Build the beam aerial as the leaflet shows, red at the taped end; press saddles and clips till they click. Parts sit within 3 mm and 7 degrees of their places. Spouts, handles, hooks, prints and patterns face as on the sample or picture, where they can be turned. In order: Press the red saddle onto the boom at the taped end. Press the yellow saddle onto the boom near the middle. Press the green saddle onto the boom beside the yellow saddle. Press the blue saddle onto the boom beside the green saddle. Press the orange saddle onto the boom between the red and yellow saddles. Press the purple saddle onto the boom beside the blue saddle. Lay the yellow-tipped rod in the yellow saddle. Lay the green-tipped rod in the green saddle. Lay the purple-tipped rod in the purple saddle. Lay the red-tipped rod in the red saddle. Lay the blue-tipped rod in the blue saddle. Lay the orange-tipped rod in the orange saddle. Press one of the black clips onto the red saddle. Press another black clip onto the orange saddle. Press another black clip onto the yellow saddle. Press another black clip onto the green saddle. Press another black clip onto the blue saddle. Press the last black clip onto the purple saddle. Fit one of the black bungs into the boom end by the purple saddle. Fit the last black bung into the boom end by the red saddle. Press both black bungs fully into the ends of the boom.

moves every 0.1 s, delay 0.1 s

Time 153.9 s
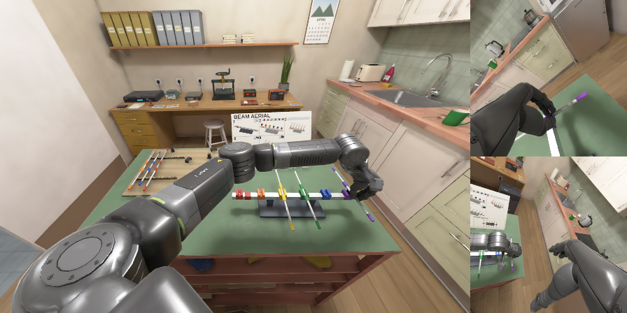C538 R593505295500600500561500579096t515488623i521606624m504606625r487607622l472604602e608504220 L602607337501600505400501497005t514464624i523445625m506443625r490457556l478458551e499565334 E538536

L498498499503500500500
L498498498505500500500
L498498497508500500500
L499498497510500500500
L499497497510500500500
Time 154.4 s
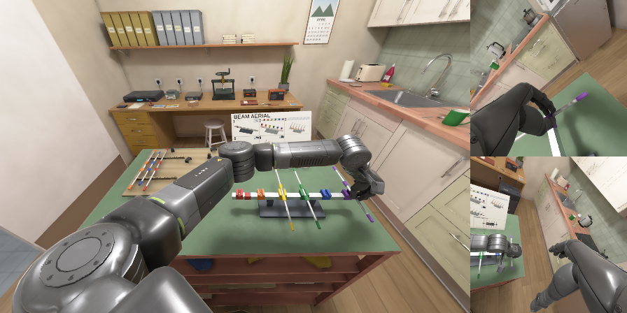C538 R593505295500600500561500579096t515488623i521606624m504606625r487607622l472604602e608504220 L602606337501599515400502498005t514464624i523445625m506443625r490457556l478458551e499564334 E538536

L499497497508500500500
L499498498506500500500
hold
L498499499502500500500
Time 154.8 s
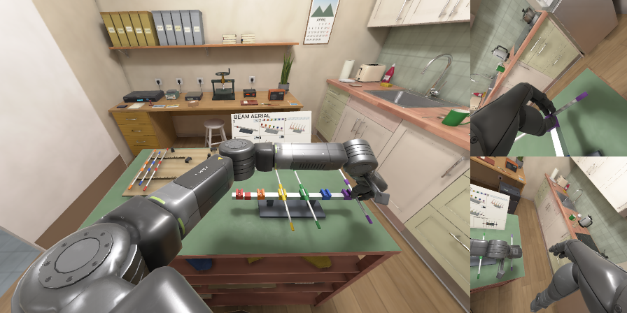C538 R593505295500600500561500579096t515488623i521606624m504606625r487607622l472604602e608504220 L602606336501597523400502498005t514464624i523445625m506443625r490457556l478458551e499563334 E538536

Le499496501
hold
hold
Lt501483494i499509497
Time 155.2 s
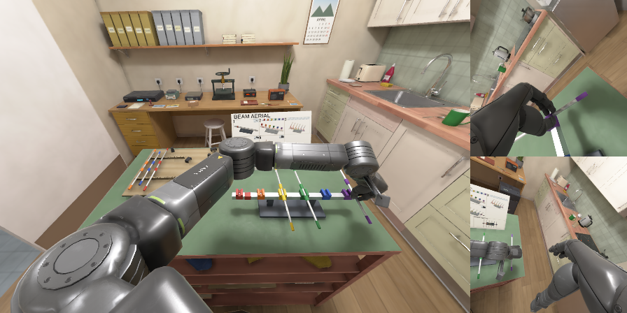C538 R593505295500600500561500579096t515488623i521606624m504606625r487607622l472604602e608504220 L602606336501597524400502498005t514464624i523445625m506443625r490457556l478458551e499561335 E538536

hold
hold
L500505500
L500511501500500499500
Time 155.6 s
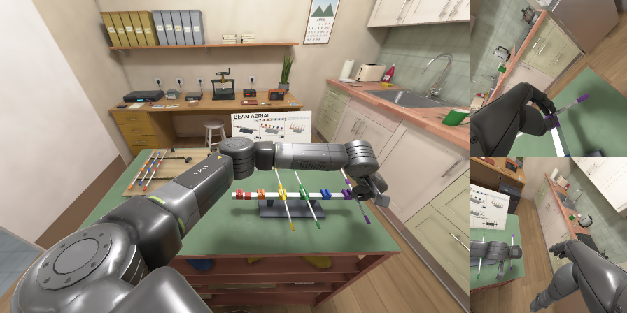C538 R593505295500600500561500579096t515488623i521606624m504606625r487607622l472604602e608504220 L602606336501597524400502498005t513464624i524446625m506442625r490457556l478458551e499562335 E538536

L500514501
L499510501
L499506500
L499503501
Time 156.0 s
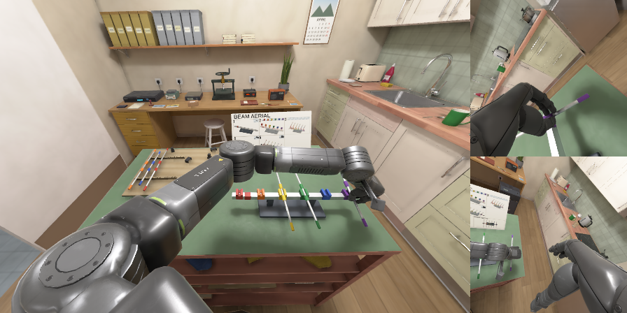C538 R593505295500600500561500579096t515488623i521606624m504606625r487607622l472604602e608504220 L602611337502597524400502498005t514464624i524446625m506443625r490457556l478458551e499564334 E538536

L499500502498499500500
L499499503496499500500
L499499504492500500500
L499499505489500500500t502482494m500507497
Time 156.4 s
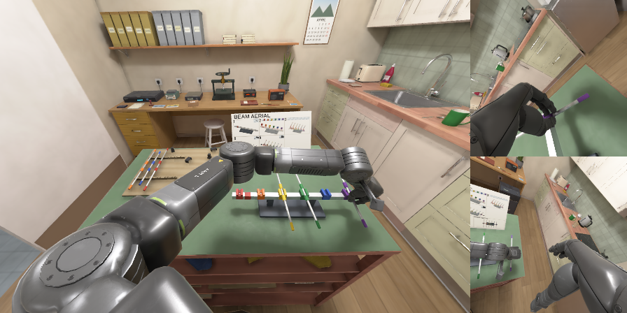C538 R593505295500600500561500579096t515488623i521606624m504606625r487607622l472604602e608504221 L602611337501598519400502497005t514464624i524446626m506443625r490457556l478458551e499565334 E538536

L499499505488500500500
L498499504489500500500
L498499503493500500500
L498500502
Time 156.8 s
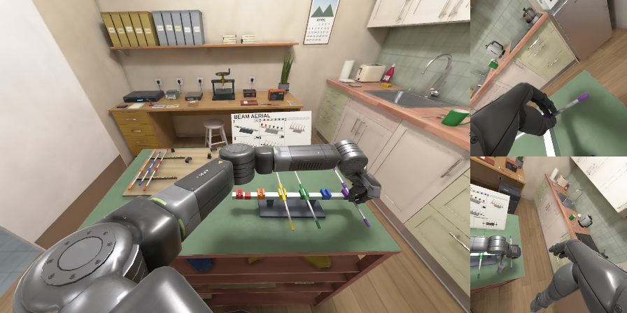C538 R593505295500600500561500579096t515488623i521606624m504606625r487607622l472604602e608504221 L602611337502600505400502497005t515464624i524445626m506443624r490457556l478458551e499566334 E538536

hold
hold
L498495501
L498490500
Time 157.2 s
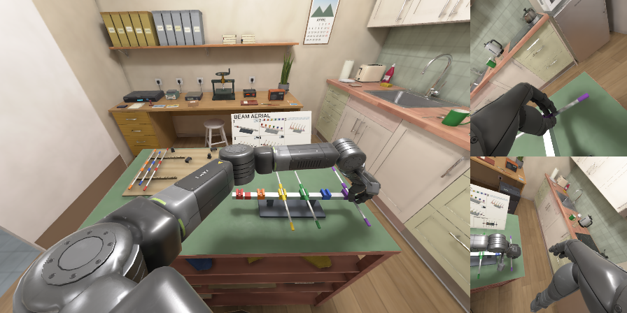C538 R593505295500600500561500579096t515488623i521606624m504606625r487607622l472604602e608504221 L602611337502600504400502497005t515464624i524445626m506443624r490457556l478458551e499566334 E538536

L498488500
L499489499
L499493498
hold
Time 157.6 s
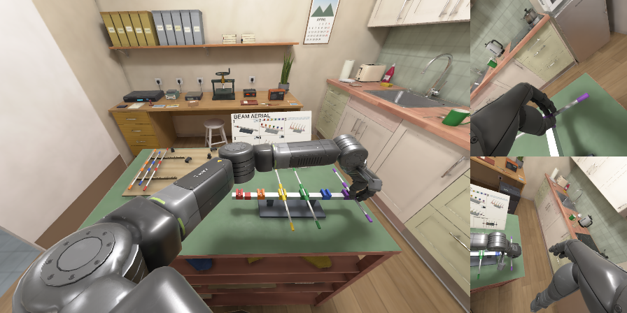C538 R593505295500600500561500579096t515488623i521606624m504606625r487607622l472604602e608504220 L602607337501600504400502497004t514463624i524446626m506443625r490457556l478458551e499565334 E538536

L499498499
hold
hold
L499498499502500500500
L498497498505499500500
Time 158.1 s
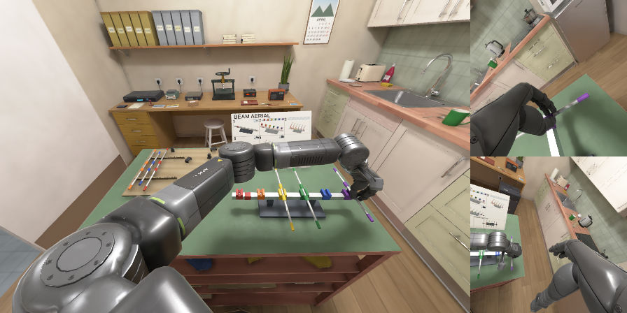C538 R593505295500600500561500579096t515488623i521606624m504606625r487607622l472604602e608504220 L602607337501600505400502497004t514463624i524446626m506443625r490457556l478458551e499564334 E538536

L498497497508498500500
L498497497511498499500
L499498497510499499500i497509496
L498498498509499499500
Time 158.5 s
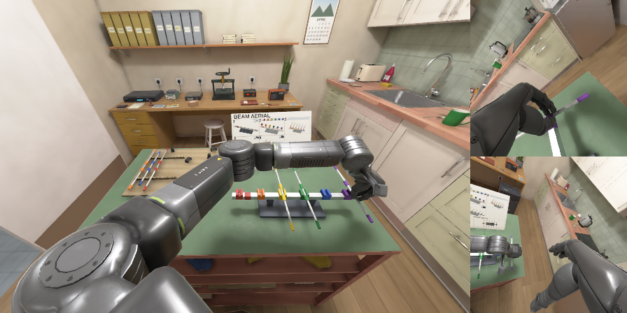C538 R593505295500600500561500579096t515488623i521606624m504606625r487607622l472604602e608504220 L602606337502599516400503495004t514463624i524446626m506443625r490457556l478458551e499563335 E538536

L498498498506499500500e501494500
L498498499504499500500
L499498499
L499500499501500500500
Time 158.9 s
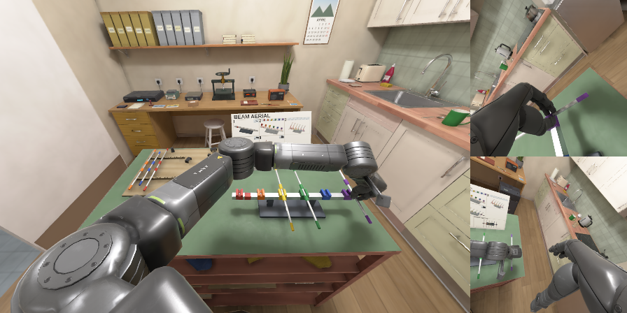C538 R593505295500600500561500579096t515488623i521606624m504606625r487607622l472604602e608504220 L602606337502597524400503494004t514463624i523446625m506443625r490457556l478458551e499562335 E538536

hold
hold
L499498500
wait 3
L499505500
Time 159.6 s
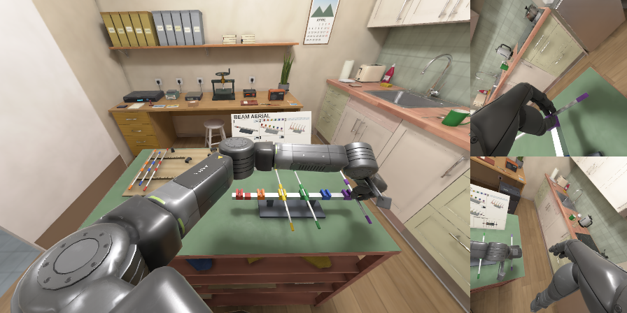C538 R593505295500600500561500579096t515488623i521606624m504606625r487607622l472604602e608504220 L602606337502597524400503494004t514463624i523446625m506443625r490457556l478458551e499562335 E538536

L500511501501501500500t503483494
L499514501
L499510501
L498506500
